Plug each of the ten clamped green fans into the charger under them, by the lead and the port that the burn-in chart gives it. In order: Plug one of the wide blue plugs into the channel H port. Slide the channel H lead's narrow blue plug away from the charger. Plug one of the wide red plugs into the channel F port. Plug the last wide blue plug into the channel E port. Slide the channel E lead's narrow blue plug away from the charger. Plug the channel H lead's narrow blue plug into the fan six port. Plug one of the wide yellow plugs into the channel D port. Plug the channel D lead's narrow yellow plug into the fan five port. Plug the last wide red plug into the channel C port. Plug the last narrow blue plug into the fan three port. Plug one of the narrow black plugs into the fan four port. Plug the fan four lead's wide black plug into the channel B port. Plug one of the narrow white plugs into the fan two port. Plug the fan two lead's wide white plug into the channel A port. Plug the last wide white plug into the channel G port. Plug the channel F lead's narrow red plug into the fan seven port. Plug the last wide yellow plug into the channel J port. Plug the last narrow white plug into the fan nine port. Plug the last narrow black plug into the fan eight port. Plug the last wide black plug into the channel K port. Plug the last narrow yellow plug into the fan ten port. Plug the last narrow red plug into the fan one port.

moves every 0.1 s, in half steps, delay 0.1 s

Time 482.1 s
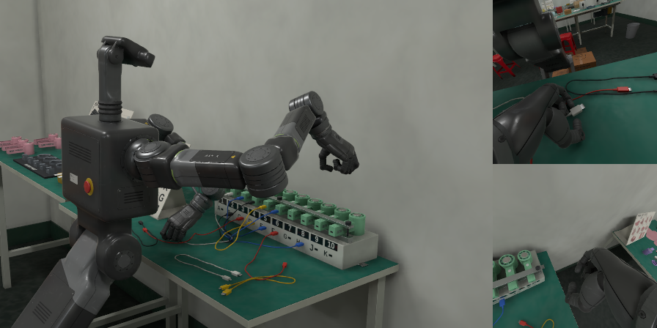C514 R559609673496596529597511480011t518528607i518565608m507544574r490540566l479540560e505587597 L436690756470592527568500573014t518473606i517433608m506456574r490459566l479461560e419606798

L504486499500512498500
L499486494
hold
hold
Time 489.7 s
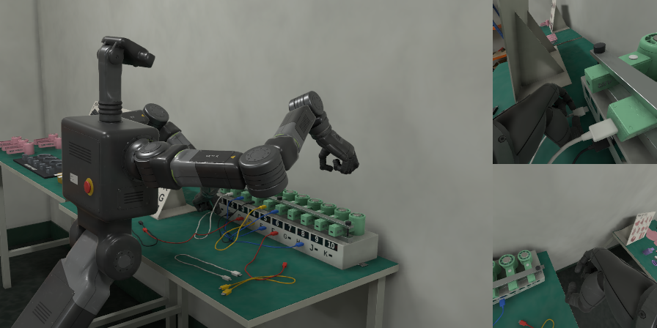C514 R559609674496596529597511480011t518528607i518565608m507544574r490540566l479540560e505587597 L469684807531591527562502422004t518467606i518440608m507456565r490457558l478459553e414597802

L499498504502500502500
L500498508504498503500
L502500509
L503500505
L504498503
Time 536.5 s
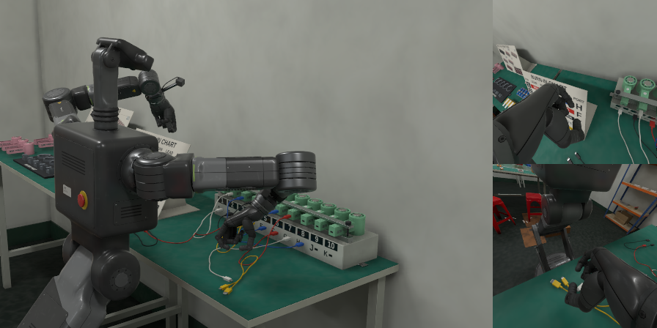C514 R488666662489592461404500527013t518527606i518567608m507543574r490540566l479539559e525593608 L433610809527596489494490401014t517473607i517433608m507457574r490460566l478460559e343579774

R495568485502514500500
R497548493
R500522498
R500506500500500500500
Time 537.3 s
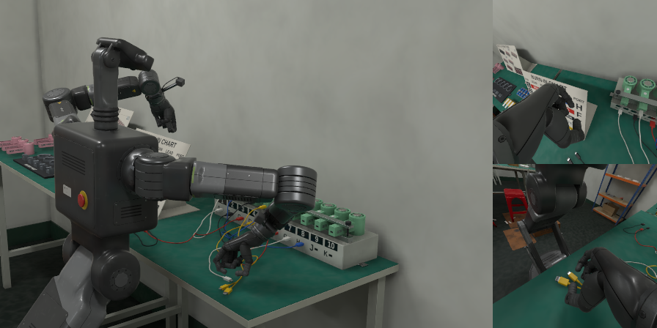C514 R487680659484591463408500540013t518527606i518567608m507543574r490540566l479539559e524600604 L433610810527596489494490401014t517473607i517433608m507457574r490460566l478460559e343579774

R496510491500476500500
R494518487500460500500
R493522484500448500500
R491524484500442500500e501508559
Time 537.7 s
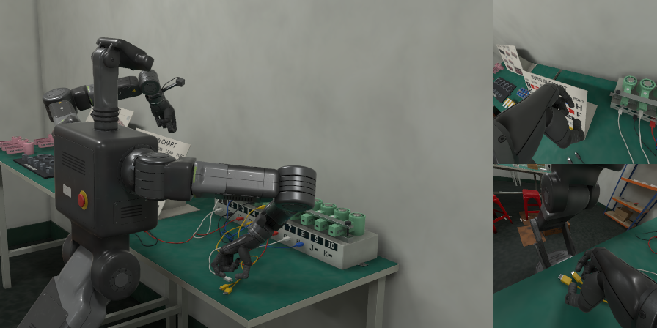C514 R486683657491591460402500522013t518527606i518567608m507543574r490540566l479539559e525601608 L433610809527596489494490401014t517473607i517433608m507457574r490460566l478460559e343579774

R491524484500442500500e498506561
R493526486500456500500e497510548
R496528491500474500500e496514530
R501524496500502498500e500512502
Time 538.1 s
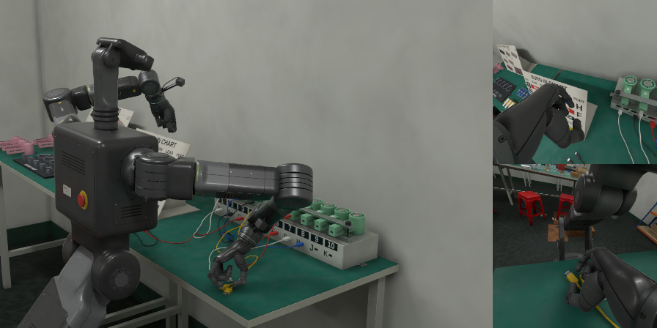C514 R485688654505591459401500488013t518527606i518567608m507543574r490540566l479539559e524603619 L433610810527596489494490401014t517473607i517433608m507457574r490460566l478460559e343579774

R502514498502524498500e502506482
R504506501502544500500e503504456
R504500503500554500500
R506500503500560500500
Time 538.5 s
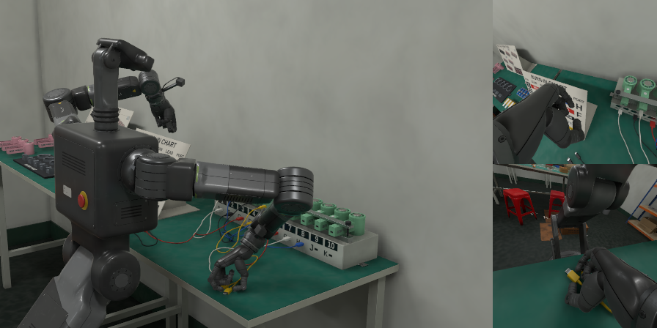C514 R485691655498592460400500506013t518527606i518567608m507543574r490540566l479539559e525604616 L433610810527596489494490401014t517473607i517433608m507457574r490460566l478460559e343580774

R504500503500558500500
R502500500502542500500
R502502498500522500500i499499500
R500504498500508500500
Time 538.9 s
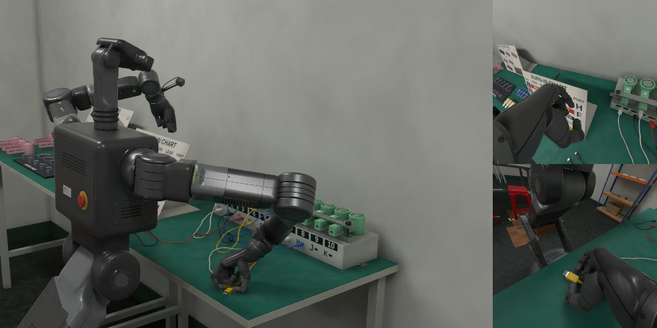C514 R485691655485591463407500538013t518527606i518567608m507543574r490540566l479539559e524605605 L433610809527596489494490401014t517473607i517433608m507457574r490460566l478460559e343580774

hold
hold
hold
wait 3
Rt500505500i501495500
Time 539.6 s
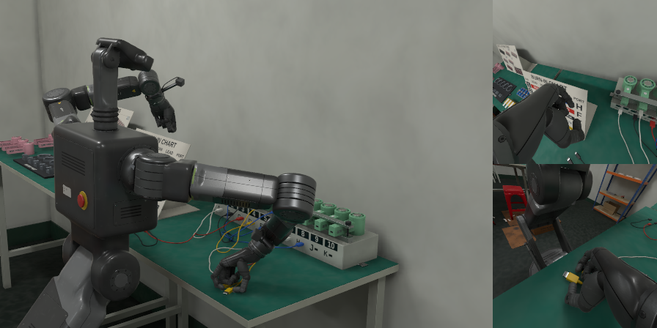C514 R485691655484591463408500540013t518527606i517567607m507543574r490540566l479539559e524605604 L433610809527596489494490401014t517473607i517433608m507457574r490460566l478460559e343580774

hold
hold
R502502498i500495500
hold
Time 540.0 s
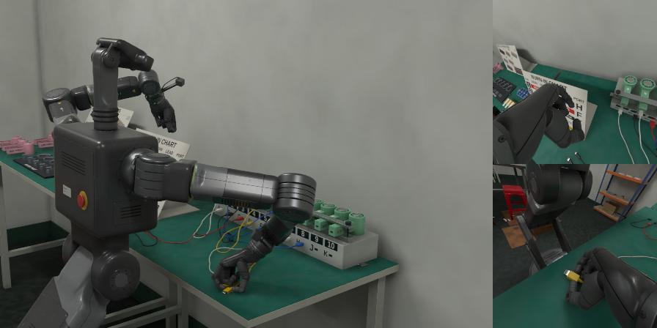C514 R485691656484592463408500540006t518531606i518562607m507543574r490540566l479539559e524605604 L433610809527596489494490401014t517473607i517433608m507457574r490460566l478460559e343580774

Rt499500500i499500500
Rt500500499i500499499r500500499
Rt500503498i501496498m500500497r500500497l500500498
Rt500505497i501494497l501500497
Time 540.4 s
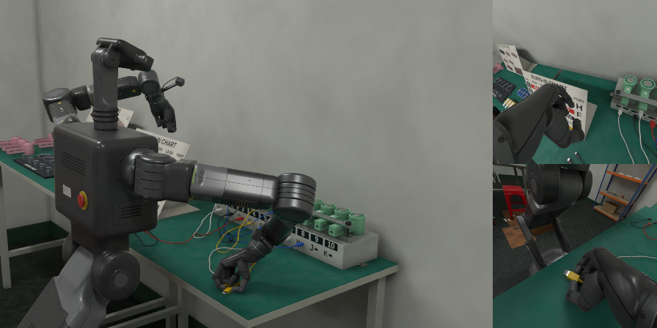C514 R485691656484591463408500540005t518531606i518561608m507543574r490540566l479539559e524605604 L433610809527596489494490401014t517473607i517433608m507457574r490460566l478460559e343580774

Rt500505498m500500497r500500497
Rt501506498i501493497m500500497r500500497l501501498
Rm500500497r500500497l501500498
Rm500500497r500500497l500500498
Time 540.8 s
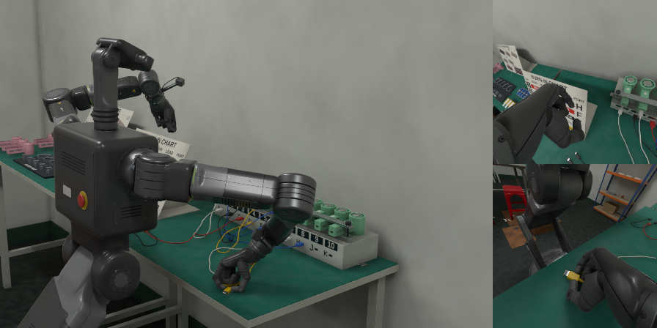C514 R485691656484591463408500540004t518533606i518560607m507543570r490540562l479540556e524605604 L433610810527596489494490401014t517473607i517433608m507457574r490460566l478460559e343580774

Rm500500497r500500497l500500498
hold
Rm500500497r500501497l500501498
R502498498
R502494498m500500497l500501498
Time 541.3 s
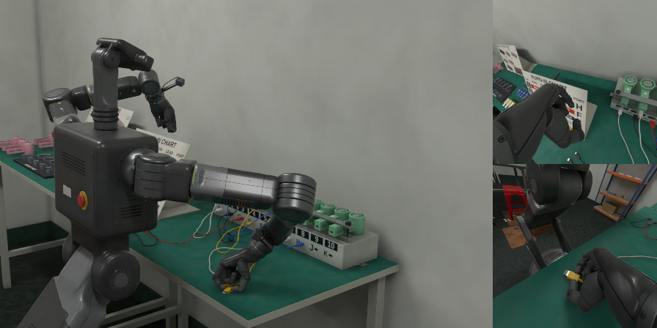C514 R485691656484591463408500540004t518533606i518560607m507543566r490541558l479540553e524605604 L433610809527596489494490401014t517473607i517433608m507457574r490460566l478460559e343580774

R500486498
R500476498t500503498i501495498m500501498r499501499
R498464498t500501499i501497499
R500456498m500501501r499501500
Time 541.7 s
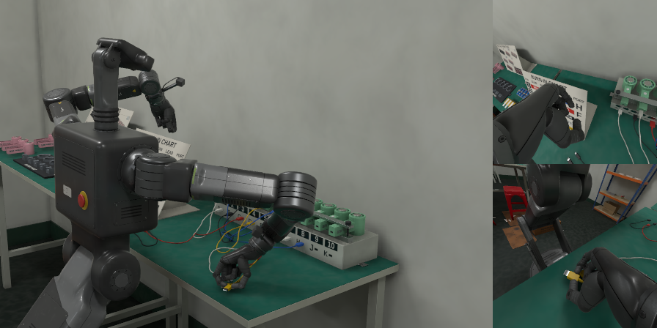C514 R485688656484591463408500540004t518533606i518560608m507544563r490541556l478541552e524604603 L433610810527596489494490401014t517473607i517433608m507457574r490460566l478460559e343580774

R500458498m500500502r500501501l500500501
R500464498r500500502
R498478498
hold
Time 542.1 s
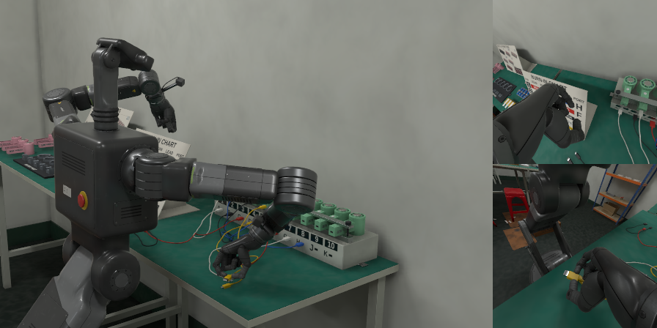C514 R485681656484591463408500540004t518533606i519560608m507544565r490542558l478541552e524600601 L433610809527596489494490401014t517473607i517433608m507457574r490460566l478460559e343580774

R500498498
hold
hold
R502476500500496500500
R507456505500490500500
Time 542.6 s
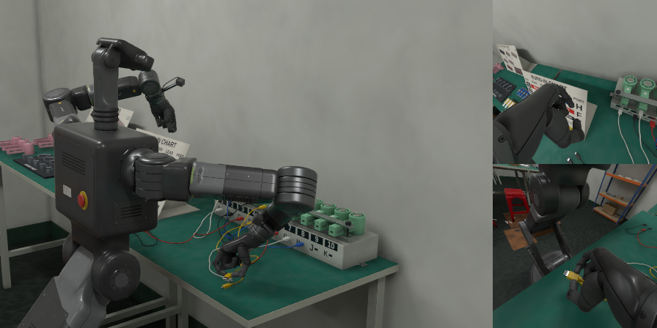C514 R485680655484591463408500540004t518533606i519560608m507544565r490542558l478541553e524600601 L433610810527596489494490401014t517473607i517433608m507457574r490460566l478460559e343580774

R521452518502472500500
R531466530500452502500
R541480539500440502500i500496498m500500501l501500501
R543490541498436500500
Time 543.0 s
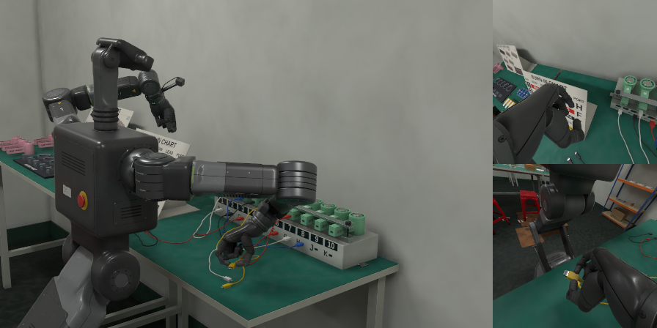C514 R489673658490592461403500524004t518533606i519560608m507544565r490542558l478541553e525596607 L433610809527596489494490401014t517473607i517433608m507457574r490460566l478460559e343580774

R545498539500436500500t500502499i500495498l501500500e492496600
R543498539500436500500t500503499m500500499r500501499l500500499
R544498537500436500500t500502499i501495498m500501498r500501498l500500498
R542500537500436500500i501496498m500500499r500501499l500500499
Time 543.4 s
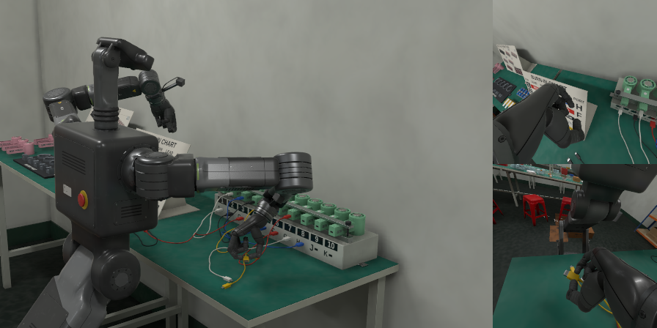C514 R498672667506591460402499481004t518533606i518560608m507544565r490542558l479541553e524596626 L433610810527596489494490401014t517473607i517433608m507457574r490460566l478460559e343579774

R543500539500436500500i501495498
R544498537500436500500t500503498i501495497
R546498537498436498500t500504498i501494497m500500499r500500499
R544498537498436498500i501493496l500501499
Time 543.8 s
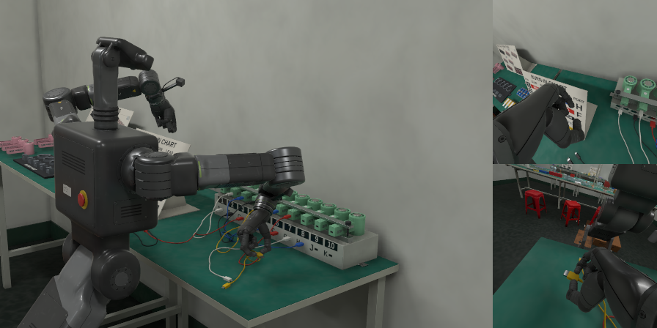C514 R507672675522592466418498442004t518533606i518560608m507544564r490543557l478541552e520596640 L433610810527596489494490401014t517473607i517433608m507457574r490460566l478460559e343579774

R544498537500438500500t500505498
R544498535500436500500m500501499r500501499
R544498535500436500500
R544498535500436498500
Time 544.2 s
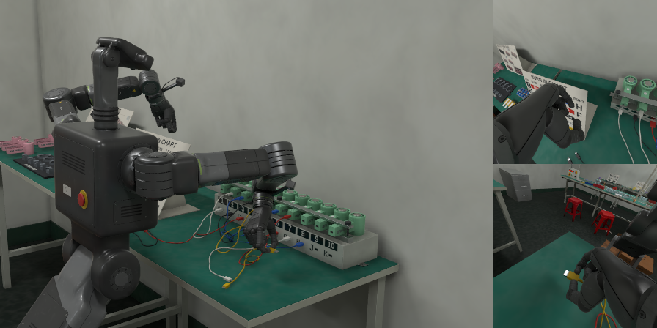C514 R516672683534591478449498414004t518533606i518560608m507545563r490543556l478542551e516595650 L433610810527596489494490401014t517473607i517433608m507457574r490460566l478460559e343579774

R544498537500436500500
R546498537500436500500
R544498537500436500500
R544498535500436498500e494474509
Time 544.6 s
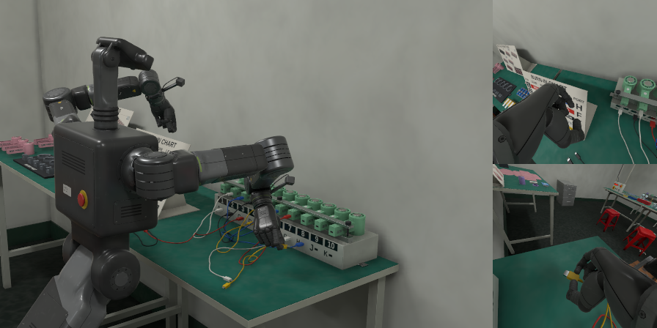C514 R526672692540591496495497400005t518533606i518560608m507545563r490543556l478542551e513592654 L433610810527596489494490401014t517473607i517433608m507457574r490460566l478460559e343579774

R544500535500436498500e500480498
R546500536500438498500e509496483
R546506536500436500500e518516471
R546516534500438500500e518524469
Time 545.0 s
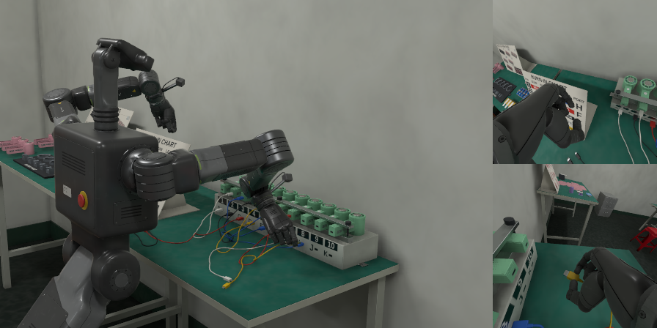C514 R534672699540591510532497405005t518533606i518560608m507545563r490543556l478542551e513590654 L433610810527596489494490401014t517473607i517433608m507457574r490460566l478460559e343580774

R543538531500446498500
R537552528502460498500
R530552524502476500500e500542502
R527536520e500548500
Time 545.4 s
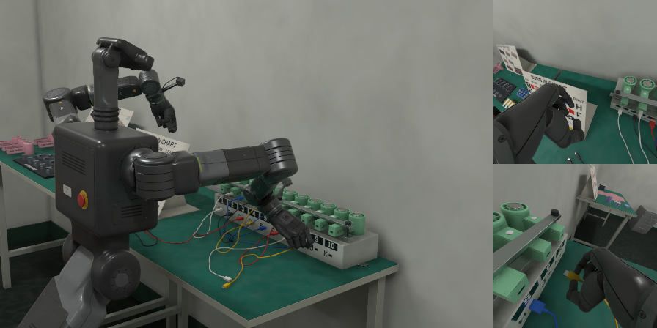C514 R542678707534591523564496423005t518533606i518560608m507545563r490543556l478542551e516595650 L433610809527596489494490401014t517473607i517433608m507457574r490460566l478460559e343579774

R520522514
R515512507500500498500t500504498i501494497
R507504504t500502499i501496498
Rt500501499m500499501r500499501l501499501
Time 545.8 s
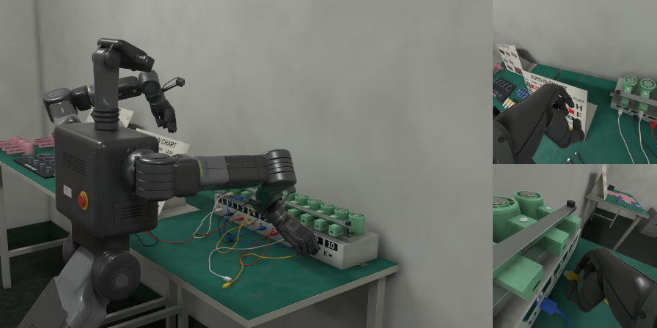C514 R547684710532591525567497426005t518533606i518560608m507545563r490543556l478542551e515602650 L433610810527596489494490401014t517473607i517433608m507457574r490460566l478460559e343580774

Rm500499502
Rr500499502l501499502
Rm500500502
hold
hold
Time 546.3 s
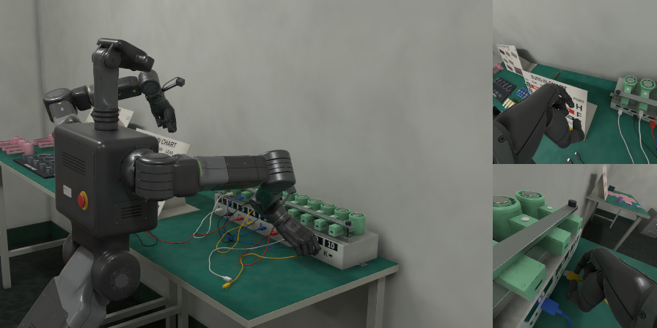C514 R547684711533591525567496426004t518533606i518560608m507545565r490542558l479541553e515602651 L433610810527596489494490401014t517473607i517433608m507457574r490460566l478460559e343580774

R502498498502498502500
R506498499504498503500
R508498500504498503500
R506498501
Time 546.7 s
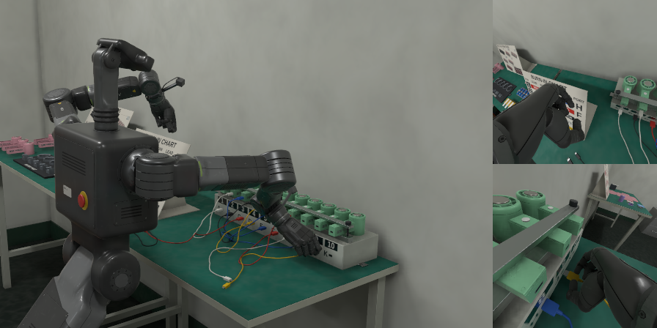C514 R547684711531591526568498427004t518533606i518560608m507545566r490542558l479541553e515602650 L433610810527596489494490401014t517473607i517433608m507457574r490460566l478460559e343580774

R504498501
R502498500
R502498500
hold
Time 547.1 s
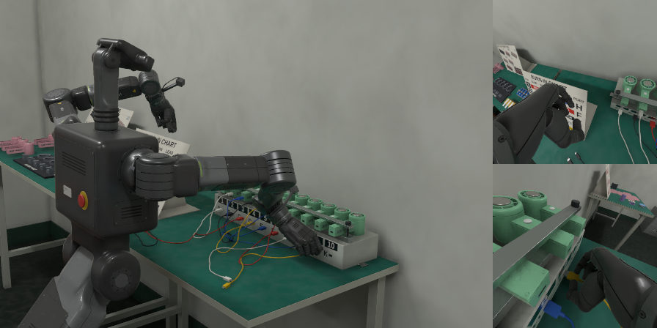C514 R548684711531591527568498427004t518533606i518560608m507545566r490542558l479541553e516602650 L433610810527596489494490401014t517473607i517433608m507457574r490460566l478460559e343580774

hold
Rt500502499r500500501
Rt500505498i501493496r499500500
R502498498m500500499r500500499l500500499
Rt500506497i501492496m500500498r500501498
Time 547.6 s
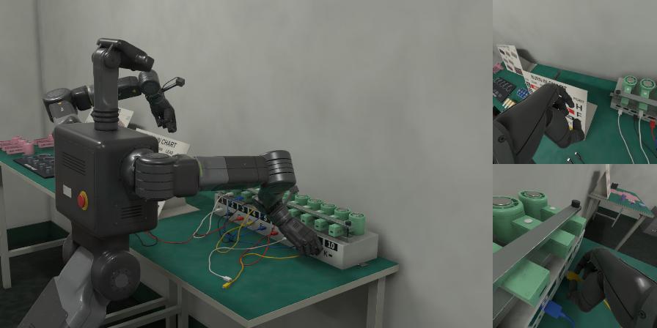C514 R548684711531591527568498427004t518533606i518560608m507545566r490542559l479541553e515602650 L433610810527596489494490401014t517473607i517433608m507457574r490460566l478460559e343580774

R504498501500502500500r500501498l500501498
R506498501t501508497i502490495m500500498e498514502
R507498504500504500500t501509496i502489494e498518500
R507498504t502511495i503487493r500500499e498518500
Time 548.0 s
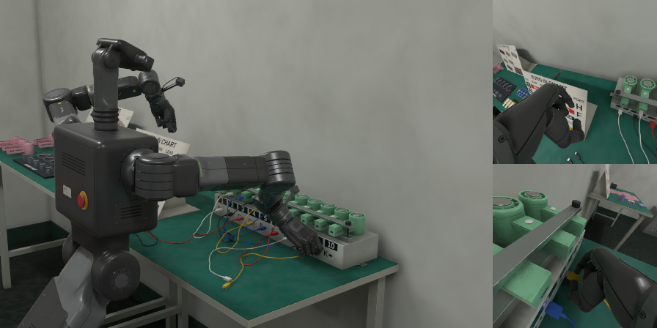C514 R549684712531591526568498426004t517533606i518560608m507545564r490543557l478542551e515603650 L433610810527596489494490401014t517473607i517433608m507457574r490460566l478460559e343580774

Rt503513494i503486492e498512502
Rt503514493i503485491
Rt503515493i500484491
hold
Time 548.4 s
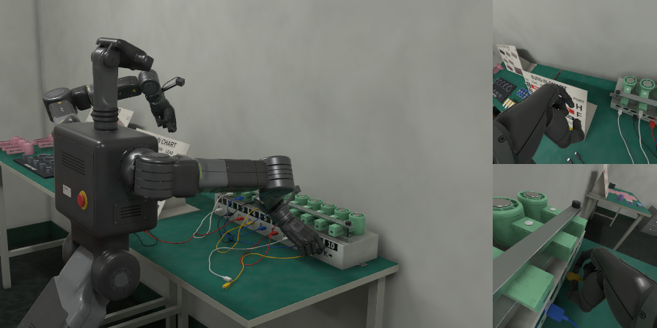C514 R550684712532591526566498425004t517533606i520559608m507545563r490543556l478542551e515605650 L433610809527596489494490401014t517473607i517433608m507457574r490460566l478460559e343579774

R502498500500502500500
hold
hold
hold
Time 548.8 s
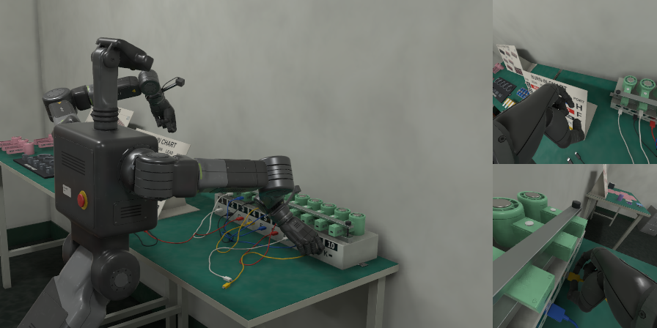C514 R550684712532591525566498425004t517533606i520559608m507545563r490543556l478542551e515605650 L433610809527596489494490401014t517473607i517433608m507457574r490460566l478460559e343579774

Rt504520488i503480485
Rt504522487i503479484
Rt505523486i504478484
R502498502
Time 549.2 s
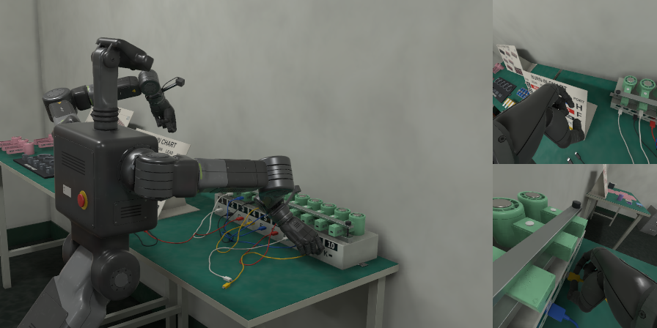C514 R550684712532591526566498425004t517533607i519559608m507545563r490543556l478542551e515605650 L433610810527596489494490401014t517473607i517433608m507457574r490460566l478460559e343579774

R504498503502502500500
R505498505502506500500
R509498506500506500500
R511496508500506500500
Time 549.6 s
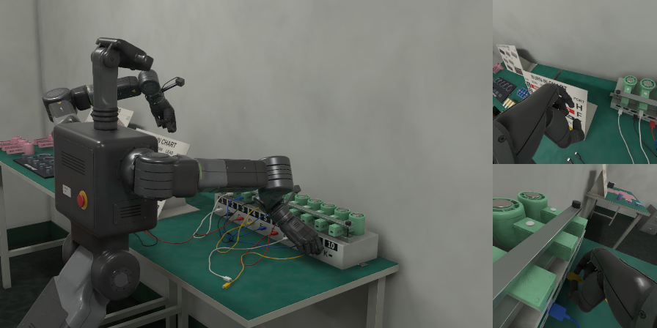C514 R549684712532591525565499424004t517533607i518559608m507545563r490543556l478542551e515606651 L433610809527596489494490401014t517473607i517433608m507457574r490460566l478460559e343579774

R515496509500506500500
R515496509502506500500
R517496509502506500500
R515498509500506500500
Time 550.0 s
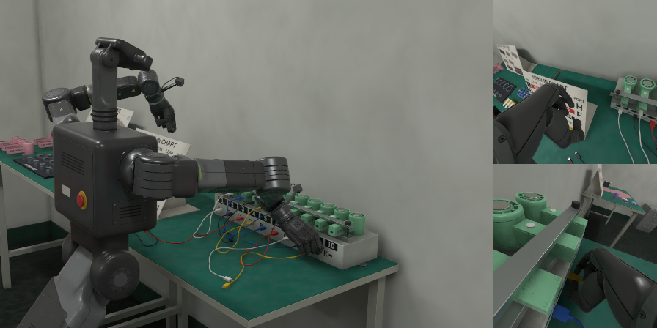C514 R550684713533591524562498421004t517533607i518559608m507545563r490543556l478542551e513606653 L433610809527596489494490401014t517473607i517433608m507457574r490460566l478460559e343579774

R513496509500510498500
R511496508500512498500
R513498507502498500500t504523485
R513498505502482500500
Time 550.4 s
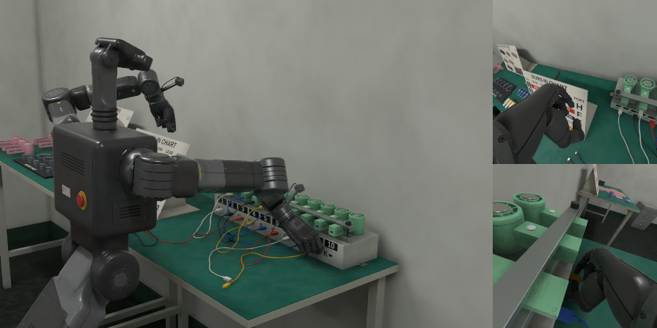C514 R551684713535591522557498418004t516533607i518559608m507545563r490543556l478542551e512608655 L433609809527596489494490401014t517473607i517433608m507457574r490460566l478460559e343579774

R514498503502480500500
hold
hold
hold
